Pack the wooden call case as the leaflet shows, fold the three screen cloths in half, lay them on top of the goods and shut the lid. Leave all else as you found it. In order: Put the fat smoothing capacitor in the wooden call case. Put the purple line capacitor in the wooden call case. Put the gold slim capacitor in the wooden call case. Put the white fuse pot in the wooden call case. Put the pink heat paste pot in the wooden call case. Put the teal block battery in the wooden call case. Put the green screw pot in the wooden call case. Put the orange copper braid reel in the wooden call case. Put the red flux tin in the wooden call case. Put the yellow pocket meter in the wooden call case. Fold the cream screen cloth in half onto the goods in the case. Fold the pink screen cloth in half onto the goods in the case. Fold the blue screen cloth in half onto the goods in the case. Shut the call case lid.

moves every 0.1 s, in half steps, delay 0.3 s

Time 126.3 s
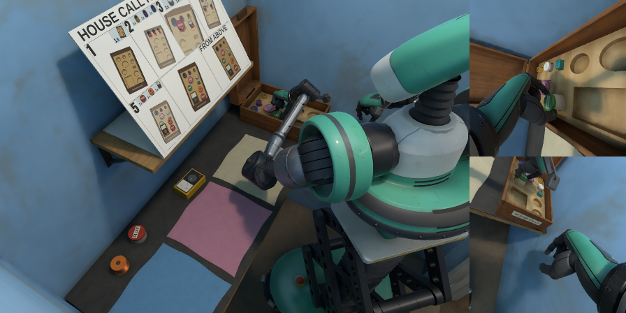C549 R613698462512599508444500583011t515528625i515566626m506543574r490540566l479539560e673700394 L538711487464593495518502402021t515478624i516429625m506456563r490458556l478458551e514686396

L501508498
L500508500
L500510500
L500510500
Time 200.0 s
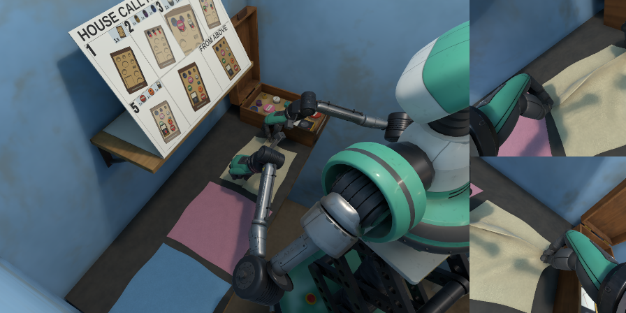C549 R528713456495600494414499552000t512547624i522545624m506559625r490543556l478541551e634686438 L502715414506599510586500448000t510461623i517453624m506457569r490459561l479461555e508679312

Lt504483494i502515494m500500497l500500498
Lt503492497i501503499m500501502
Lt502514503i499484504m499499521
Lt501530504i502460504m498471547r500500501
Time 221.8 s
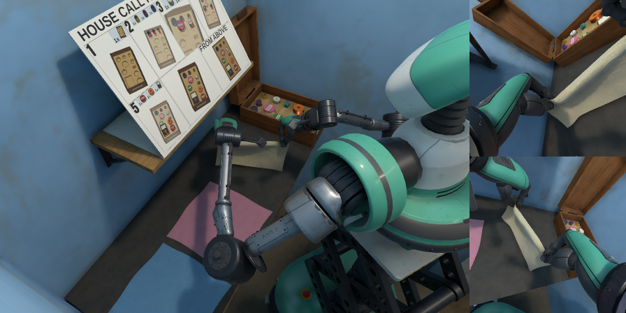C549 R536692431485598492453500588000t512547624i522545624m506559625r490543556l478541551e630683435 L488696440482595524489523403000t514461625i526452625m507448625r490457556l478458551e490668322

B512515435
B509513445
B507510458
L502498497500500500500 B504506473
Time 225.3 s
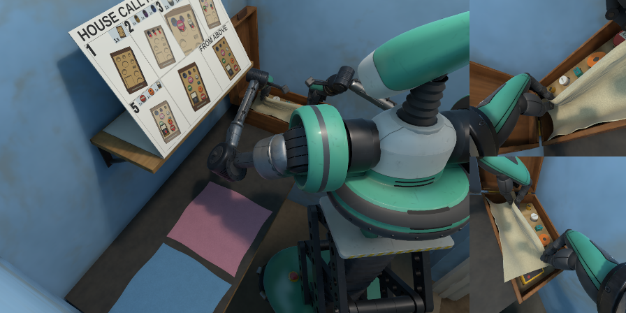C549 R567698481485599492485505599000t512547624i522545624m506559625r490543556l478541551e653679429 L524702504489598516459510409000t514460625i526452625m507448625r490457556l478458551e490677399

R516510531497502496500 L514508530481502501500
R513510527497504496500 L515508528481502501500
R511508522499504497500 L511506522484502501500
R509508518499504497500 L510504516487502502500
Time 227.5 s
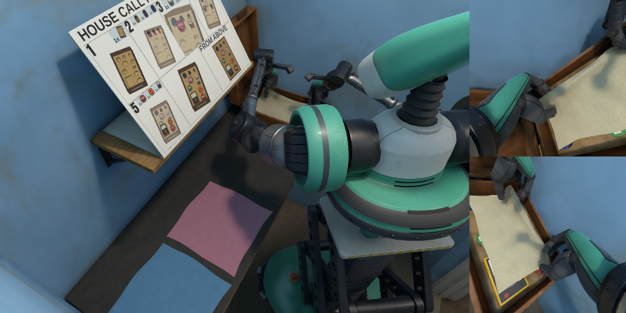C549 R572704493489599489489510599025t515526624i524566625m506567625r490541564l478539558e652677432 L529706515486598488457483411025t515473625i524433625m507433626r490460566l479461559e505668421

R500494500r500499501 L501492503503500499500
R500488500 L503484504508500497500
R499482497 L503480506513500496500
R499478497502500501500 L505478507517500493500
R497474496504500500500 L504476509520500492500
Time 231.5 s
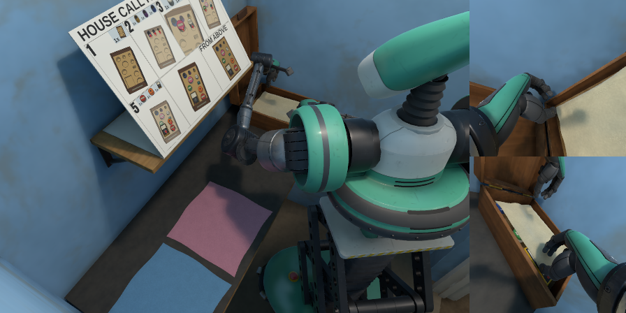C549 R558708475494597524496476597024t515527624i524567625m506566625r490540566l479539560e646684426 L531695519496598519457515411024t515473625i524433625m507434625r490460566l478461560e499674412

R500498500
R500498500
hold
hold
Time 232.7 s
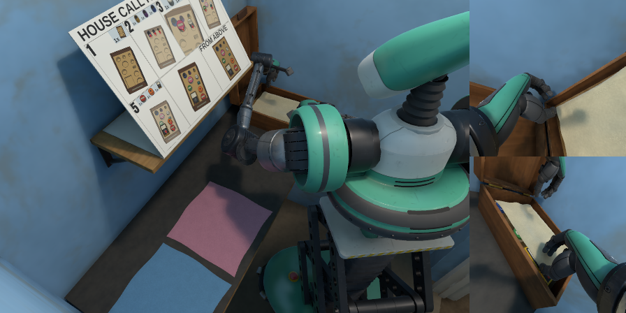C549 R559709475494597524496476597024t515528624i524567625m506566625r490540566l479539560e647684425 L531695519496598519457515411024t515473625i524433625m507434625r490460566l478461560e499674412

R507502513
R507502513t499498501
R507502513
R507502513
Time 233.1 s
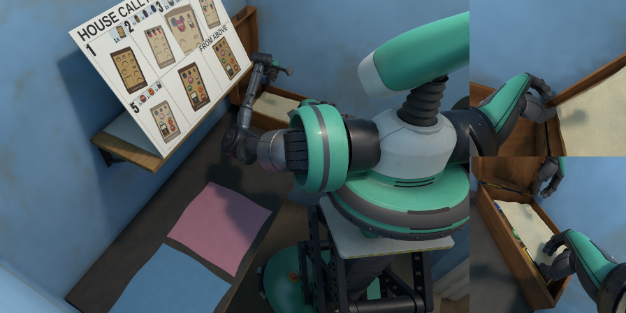C549 R559709476494597524496476597023t515528624i524567625m506566625r490540566l479539560e647684426 L531695519496598519457515411024t515473625i524433625m507434625r490460566l478461560e499674412

R506502510
R505504507
hold
hold
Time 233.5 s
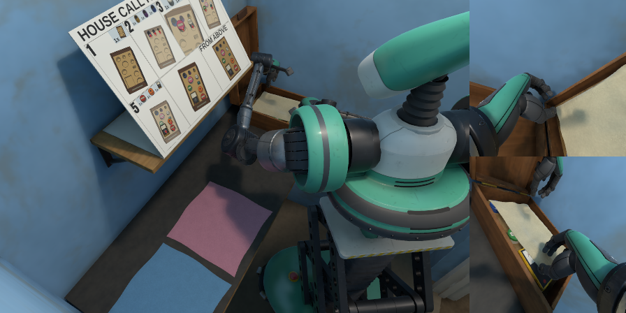C549 R561709479494597524496476597024t515527625i524567625m506566625r490540566l479539560e648683426 L531695519496598519457515411024t515473625i524433625m507434625r490460566l478461560e499674412

hold
R500498500 L496502491502500501500
R500490500t499498500 L491502482
R501478498 L484506469504500502500
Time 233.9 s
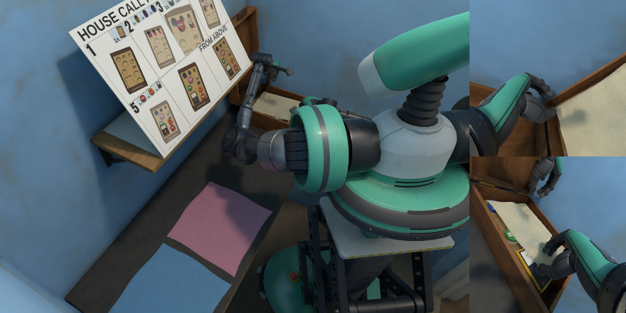C549 R561709480494597524496476597024t515527625i524567625m506566625r490540566l479539560e649683426 L531695519496598519457515411024t515473625i524433625m507434625r490460566l478461560e499674412

R501468494t500500499 L478506459508498502500
R496464482496498503500 L471510447510498503500
R489464469491496504500t500501500 L468512436510500503500
R485472459487494504500 L465512432509500505500
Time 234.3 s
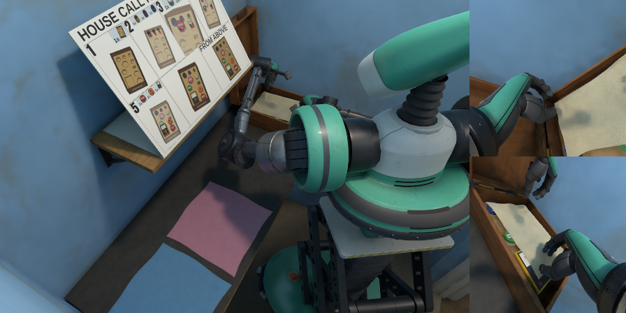C549 R561706480494597524496476597026t515526625i524567625m506566625r490540566l479539560e648683426 L529696515495598521457517411024t515473625i524433625m507434625r490460566l478461560e496675408

R483482451486492506500e492502498 L465510432509500505500
R480488447486492506500e493504496 L465506432
R482490448484492505500 L465502432
R481488450483492507500 L464498434499500502500
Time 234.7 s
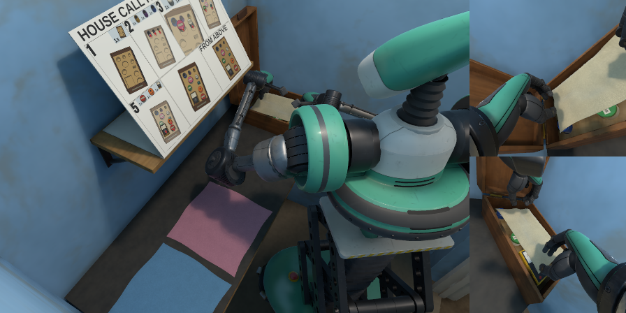C549 R559700473490598517493482598025t515527624i524567625m506566625r490540566l479539560e647683427 L522698502493596528457522412024t515473625i524433625m507434625r490460566l478461560e488678394

R483490451484494505500 L467498438
R484490458488494505500 L471498447497500501500
R488492467489496503500 L477496457
R491494478492496503500 L484496469
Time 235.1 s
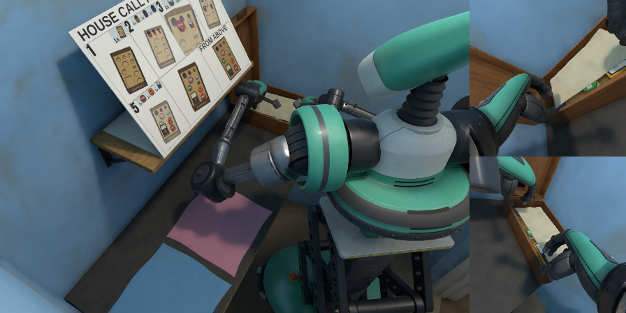C549 R555698461485599505488493599025t515527625i524567625m506566625r490540566l479539560e645684425 L515698488491595530457524413024t515473625i524433625m507434625r490460566l478461560e479675378

R495496484495498502500 L491498482
L496500491
hold
hold
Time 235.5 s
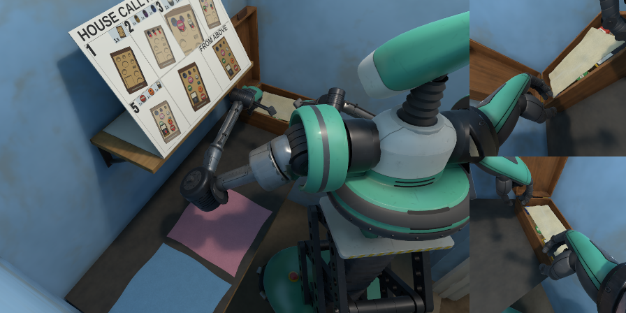C549 R553696454483599498485499599025t515527625i524567625m506566625r490540566l479539560e643685424 L511698480491595529457523413024t515473625i524433625m507434625r490460566l478461560e474670368

R500500500
hold
B499500506
B497499517
B495498531
B493497542
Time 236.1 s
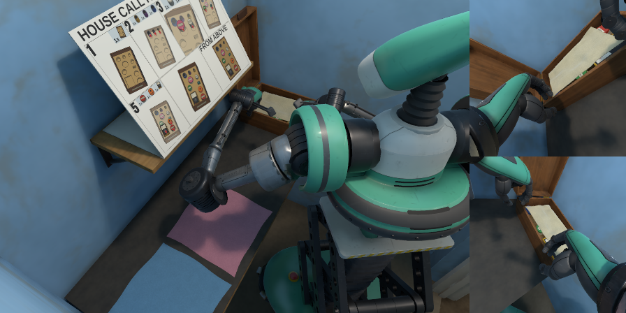C549 R553696454483598497485500599025t515527625i524567625m506566625r490540566l479539560e642686423 L511698479491595529457523413024t515473625i524433625m507434625r490460566l478461560e473669367

B492496553
B490495562
B489495570
B488494575
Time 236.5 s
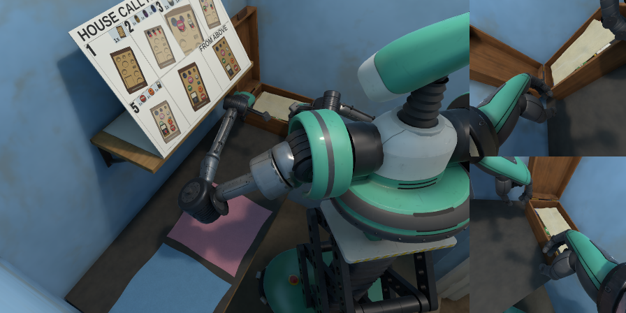C549 R546696449483598496477500597025t515527625i524567625m506566625r490540566l479539560e638686425 L502698471489595528464522409024t515473625i524433625m507434625r490460566l478461560e474669356

B488494579
B488494581
B488494580
B488494577
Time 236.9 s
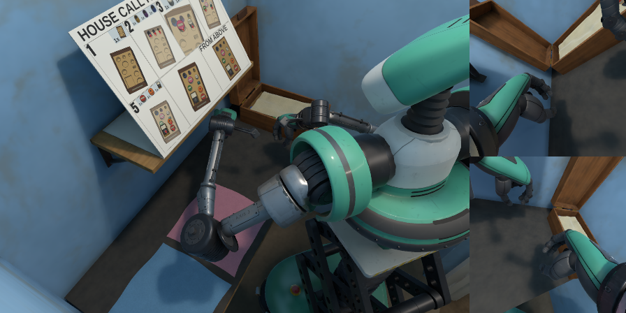C549 R532696434484598493459500591025t515527625i524567625m506566625r490540566l479539560e627686429 L485698447484595525482522404024t515473625i524433625m507434625r490460566l478461560e479669329

B489494572
B490495565
B491496556
B493497545
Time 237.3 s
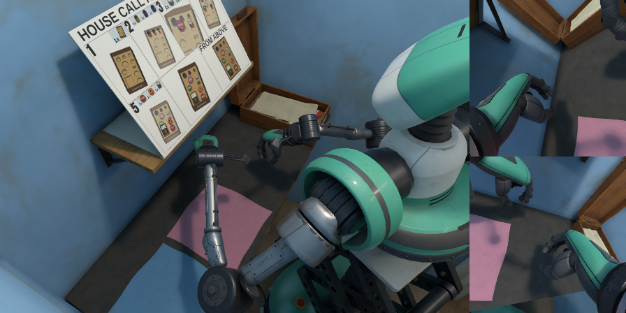C549 R519696414486598489439500579025t515527625i524567625m506566625r490540566l479539560e613686431 L470698416479595521505523403024t515473625i524433625m507434625r490460566l478461560e492669299

B495498534
B497499522
hold
hold
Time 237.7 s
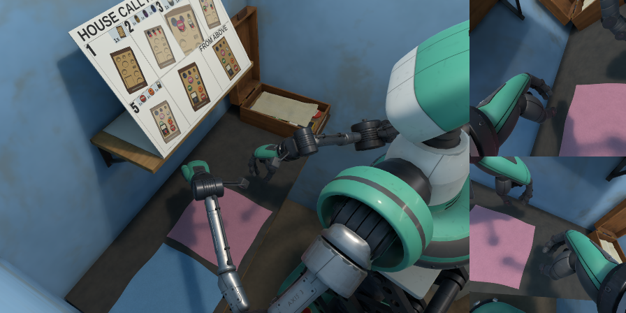C549 R514696399488598488428500569025t515527625i524567625m506566625r490540566l479539560e603686430 L465698393476595518519523405024t515473625i524433625m507434625r490460566l478461560e506669280

hold
Rt500495500i500506500m500506500 L499500496499498498500t500505500i500495500m500495500 B500500501
R500500500t500489500i500511500m500512500 L498500490499496496500t500510500i500490500m500489500
R498502501500498500500t500485500i500514500m500515500 L498502484499492496500t500515500i500485500m500485500
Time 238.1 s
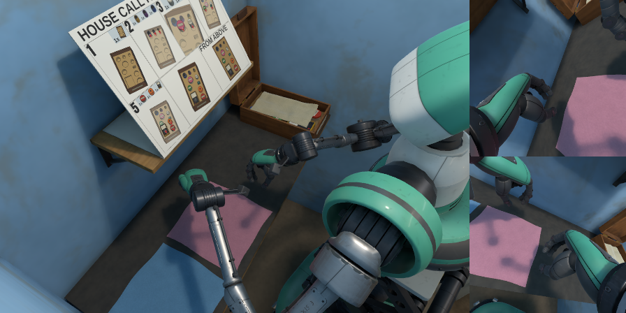C549 R512696394489598487424500565025t515527625i524567625m506566625r490540566l479539560e600686429 L464698385475595516525523406024t515473625i524433625m507434625r490460566l478461560e509669276

R497504503500496500500i500510500 L496502480500488494500
R496506506500496500500 L494504474499486492500
R494506507500496500500 L495506470498484490500
R491510506500496500500 L494510464497482488500
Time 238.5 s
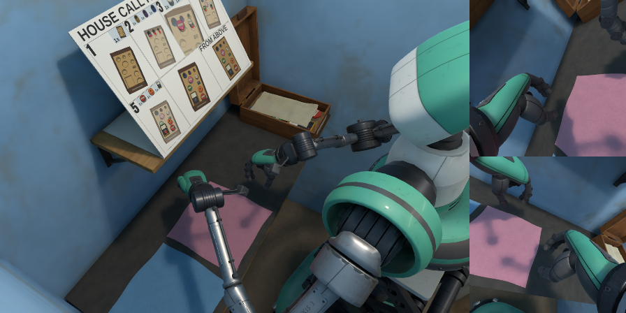C549 R512696393489598487424500565045t515517625i524577625m506577625r490540566l479539560e600686429 L464698383476596515528521406043t515482625i524424626m507423626r490460566l478461560e510669275

R489512504500496500500 L495512461497478488500
R486514503500494500500 L499514460497478488500
R484516504500494500500 L502516461497478488500
R483516505501494502500 L502516461497478488500
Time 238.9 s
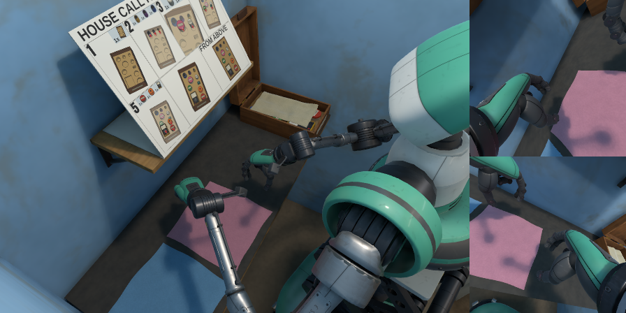C549 R511698395489598486422500562056t515511625i524582625m507582625r490540566l479539560e601685430 L463699377482598512540518410056t515489625i524418625m507418626r490460566l478461560e512668272

R482518503 L502518461498476490500
R479520502500496500500 L505520464498476490500
R478522500502494499500 L507522463498476490500
R477526501504494499500 L508524465500478489500
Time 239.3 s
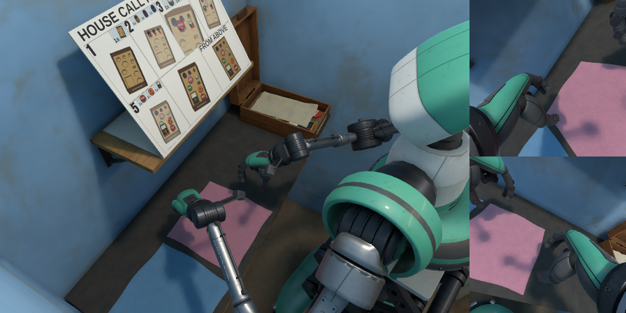C549 R507702396490599486419500559056t515511625i524582625m506582625r490540566l479539560e601685430 L463703369489599508555513418056t515489625i524418625m507418626r490460566l478461560e517669268

R476530499504494499500 L510528466500478489500
R474532495505496496500 L511530468499476492500
R474532493505496496500 L512532470499476492500
R476532492506496498500 L513532473499480492500
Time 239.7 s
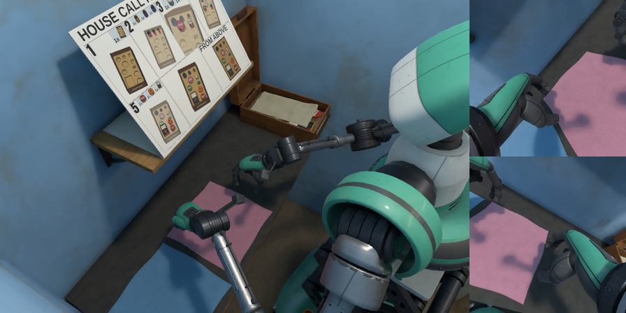C549 R503706396491599487417500556056t515511625i524582625m506582625r490540566l479539560e599685429 L464707361495600506569508428056t515489625i524418625m507418626r490460566l478461560e524672266

R478530494506496498500 L511530478500482494500
R481524495506496498500 L509524484500484496500
R485520495506496498500 L507520486500488496500
R490514496 L507514491499492496500
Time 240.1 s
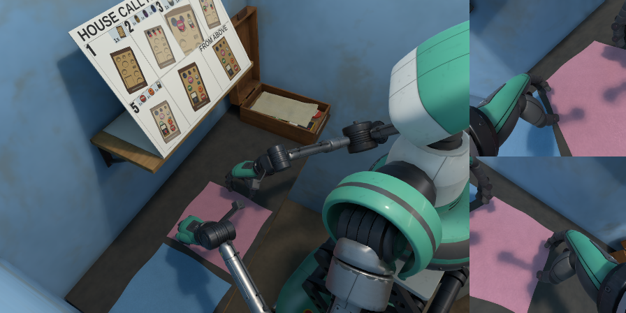C549 R498713395494599490415500553056t515511625i524582625m506582625r490540566l479539560e596684426 L467714354500600506580503440056t515489625i524418625m507418626r490460566l478461560e531676265

R494510496 L504508494499494498500
hold
hold
L500500500
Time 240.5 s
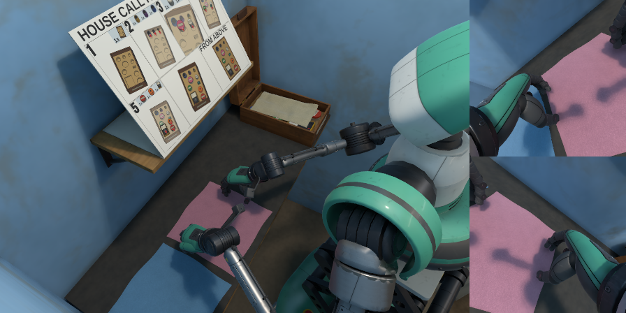C549 R494718394496600494414500551056t515511625i524582625m506582625r490540566l479539560e593684424 L469718351503600506585501448056t515489625i524418625m507418626r490460566l478461560e535678265

hold
R498500501
R499502503 L501502504
R500506506502500499500 L500506506
R503508507 L501508508
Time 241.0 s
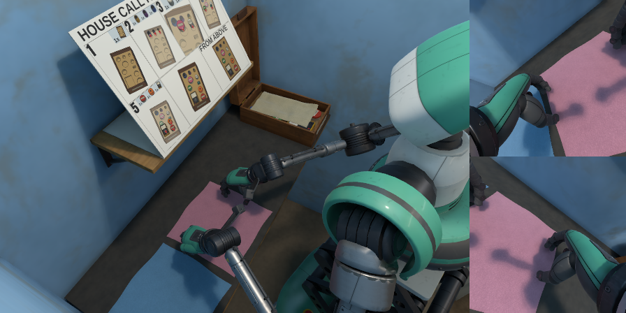C549 R494718394496600494414499551056t515511625i524582625m506582625r490540566l479539560e593684424 L469719351503600506586501449056t515489625i524418625m507418626r490460566l478461560e536678265

R503510507e501498508 L499508509498502501500
R503510507 L500510506
R501508508 L500510506
R502508506500502500500 L500508506
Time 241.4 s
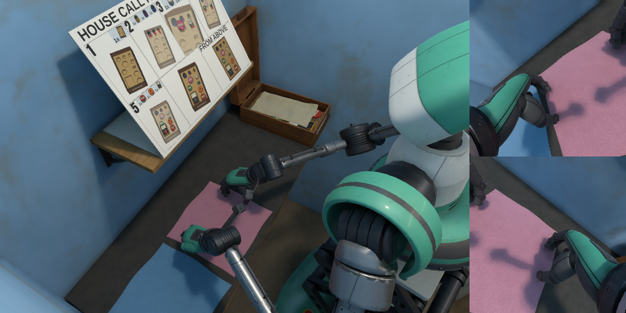C549 R494720395496600495414499551056t515511625i524582625m506582625r490540566l479539560e593684424 L469720353503600506586501449056t515489625i524418625m507418626r490460566l478461560e535679265

R501510504 L500508504
R501510502 L501508502
R500508500 L500508500
R500506500 L500508500
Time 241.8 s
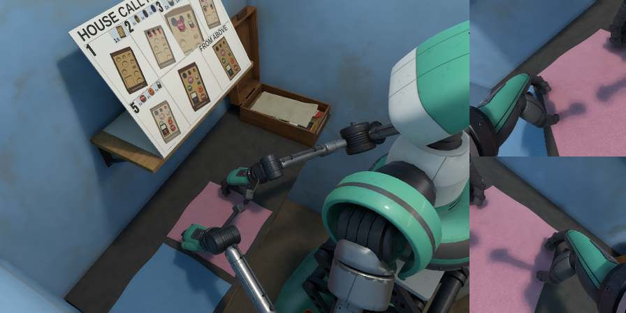C549 R494722396496600495414499552056t515511625i524582625m506582625r490540566l479539560e594684425 L469722354503600505586500448056t515489625i524418625m507418626r490460566l478461560e535680266

R500504500
R502504499 L500502500
R502504499 L500504500
hold
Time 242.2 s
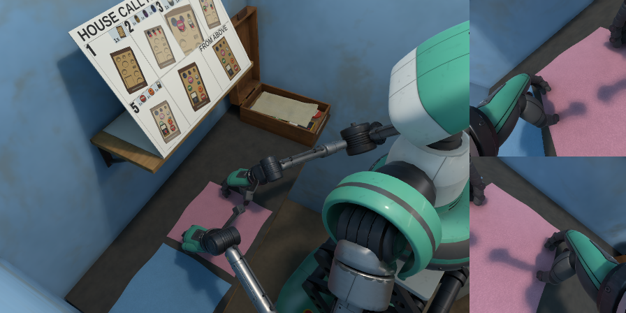C549 R494724396496600495414499552056t515511625i524582625m506582625r490540566l479539560e594684425 L469724354503600506586501448056t515489625i524418625m507418625r490460566l478461560e535680267

R500504500 L500504500
Lm499499500
Lt500500499
Rt501500500 Lt500499499
R500506500
L499506498
R502508499 Lm500499501
Rm499500501
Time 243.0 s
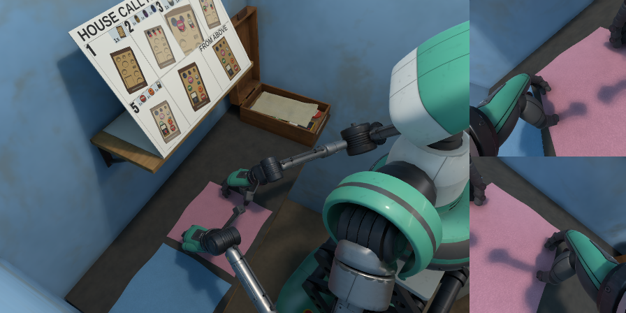C549 R494724396496600495414499552056t515511624i524582625m506582625r490540566l479539560e594684425 L469724354502600506586501448056t515489624i524418625m506418625r490460566l478461560e535680267

Lt500500501
R500508500
Lm500498501
R500510500t501503500i500497501m500497501 L499508498t500496500i500503500m500503501
R500514500501500497500t501509500i500491500m500491500 L501512497t500491500i500509500m500509500
R502516499t501512500i500488500m500488500 L501514497499500496500t500489500i500512500m500512500
R502518499t501500500i500487500m501500500 Lt499500500i500512500m500501500
Rt501508499i500498499m500495499 Lt500494499i500502500m500505499
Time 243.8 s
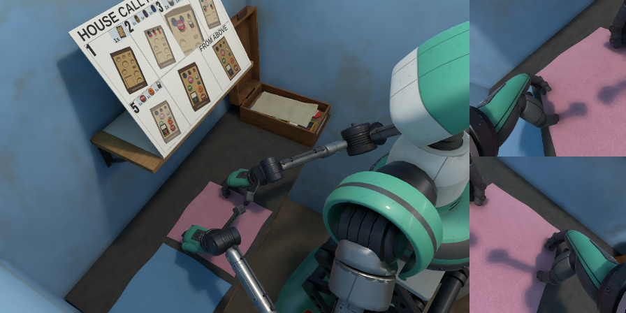C549 R494724396495600495414498552055t514511624i524580626m506582625r490540566l479539560e594684425 L469724354502600506586501448054t515488625i524419625m506419625r490460566l478461560e535680267

Rt502520497i499495498m500489498r500500497l500500498 Lt501483496i499506498m499512497r500500497l501499498
Rt502531494i498492497m500484497 Lt502473493i499510497m499517496
Rt503531493m500483496r500500497l501500497 Lt502473493i499511497m499518496r500500497l501500497
Rt503530493i499492498m500486497r500500497 Lt501483495i499509498m500515497r500500497l501500497
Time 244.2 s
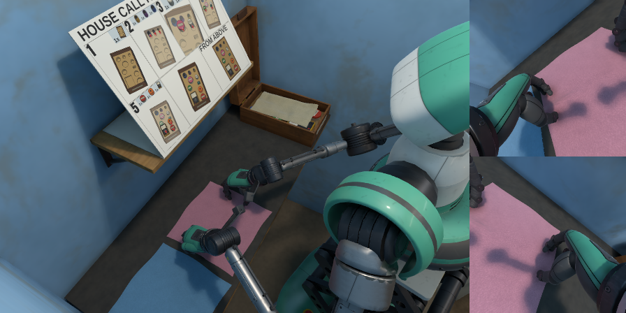C549 R494724396496600496414498551048t515512624i524569625m506581625r490540566l479539559e594684424 L469724354502600506586501448044t515483624i524430625m507419625r490460566l478461560e535680267

Rt503525493i500493498m500492498r500500497l501501498 Lt501491498i499507499m500511499r500500497
Rt502517495i500493499m499493499r500500497l500500498 Lt500493498i499508498m500509498r500500497l500500498
Rt501512496i500493499m499493499r500500497l500500498 Lt500491497i499509498m500510498r500500497l500500498
Rt501512496i499492499m500493499l500500498 Lt500493498m500509499l500500498
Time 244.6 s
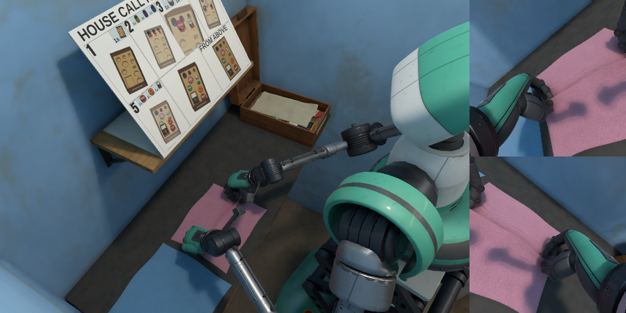C549 R495725396496600495414499551008t516539620i522559622m506563621r490540562l479539556e594685424 L469725354503600506586501448005t517457618i523440623m506435622r490460562l479461556e535680267

Rt501509497i499494499m500493499r500501497l500501498 Lt500498500i500506499m500505500r500499497l500499498
Rt500505499i500496500m500496500l500501498 Lt499501501i500504499m499503500l500499498
Rt500501501i500498501m500497501l500501498 Lt499503502i500502500m499502501
Rt499499501m500499501r499501499 Lt499505502i500501500m500501501r499499499l500499499
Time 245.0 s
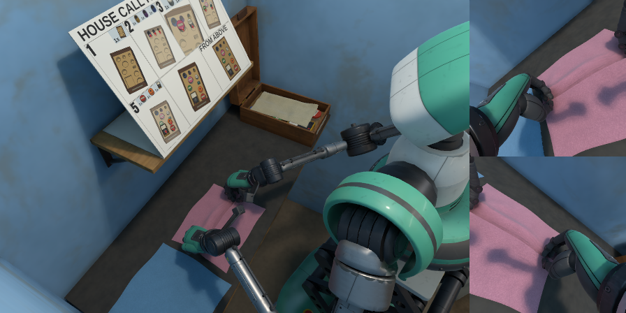C549 R494724396496600496414499551004t516540620i522556623m506561622r491540559l479540554e594685424 L469725354503600506586501448002t517458620i522443624m507439623r490460559l479460554e535680267

R503512503t499501501m500498501r499502500 Lt499504502r499498500l500499500
R503508503t500510497i499494498m499494499l500500501 L502506495t500494499i499506499m500505499r500499501l500500501
R504504505t502520492i499490496m499489496 L503502497t501485494i498511497m499510497
R504504505499502498500t502520491i498489495l500501500 L503502497497500499500t501483493i498512496m499511496r500499500l501500500
R503506503499502498500i498488496m500489496r500500499 Lt501484493i498513495m499509497r500499499l500499499
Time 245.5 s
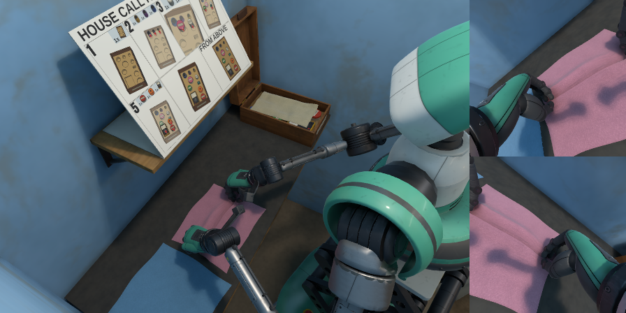C549 R494724396495600496414498551004t516538622i523554624m506560623r490542557l478541551e594684424 L469725354503600506586501448004t516460621i523443624m506439623r490458557l478459552e535680267

Rt501519492m500490496 Lm500506498r500499498
Ri498488495l500500499 Lt502488495i498512496m500506498
R503506501t501519492i497487495m499489495 Lt499511505i501499501m501496503r500503509l501503508
Rm499488495r500501499 Lt499508505i501502501m501499503
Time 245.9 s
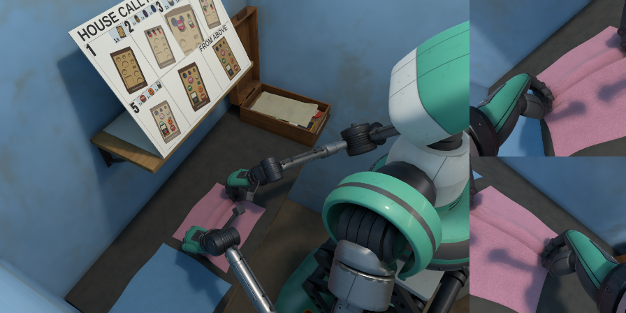C549 R495724396496600495414499552000t517542621i523554624m506557624r490543557l478542552e594685425 L469725354503600505586500448000t516452619i523446624m505447622r490457557l478459552e535680267

Ri498486494 Lt499505504i501503501m501500503
R500500500500500500500t501519491i498485494m499488494 L500500500t500502502i500504500m500503501
Rt501520491 Lt500500501i500506498m500504500
Lt500498501m500506500
